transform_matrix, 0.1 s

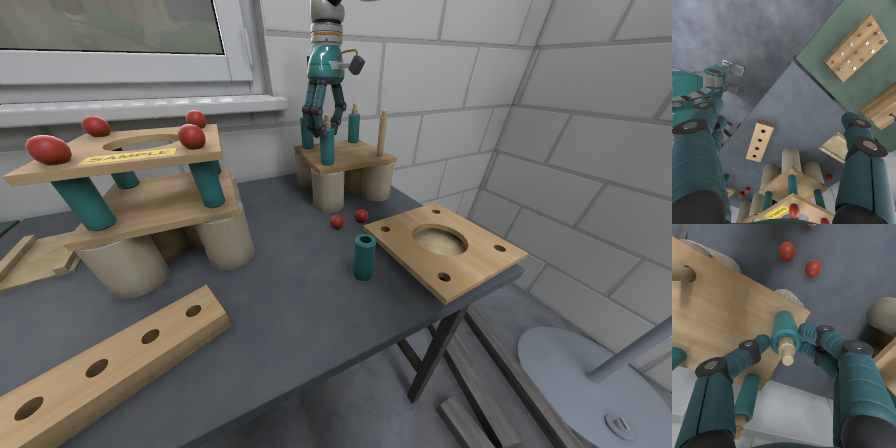R 577 -412 196, -1 3 -100, -20 98 3, 31, tips 0 -24 145, 12 24 147, -12 24 147. L 429 332 294, 0 0 -100, 94 34 0, 126, tips 0 75 146, 12 -74 147, -12 -74 147. Base. Head -43 34. Camera 172 -60 305, 60 -56 -57, -68 -73 0
right matrix: -0.980 -0.198 -0.008 0.577 -0.198 0.980 0.026 -0.412 0.003 0.027 -1.000 0.196; gripper: 0.031; thumb: 0.000 -0.024 0.145; index: 0.012 0.024 0.147; middle: -0.012 0.024 0.147
left matrix: -0.344 0.939 0.002 0.429 0.939 0.344 -0.002 0.332 -0.002 0.001 -1.000 0.294; gripper: 0.126; thumb: 0.000 0.075 0.146; index: 0.012 -0.074 0.147; middle: -0.012 -0.074 0.147
base: 0.000 0.000 0.000
head: -0.751 0.601

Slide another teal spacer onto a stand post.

right matrix: -0.980 -0.198 -0.008 0.577 -0.198 0.980 0.026 -0.412 0.003 0.027 -1.000 0.207; gripper: 0.049; thumb: 0.000 -0.033 0.145; index: 0.012 0.032 0.147; middle: -0.012 0.032 0.147
head: -0.749 0.601
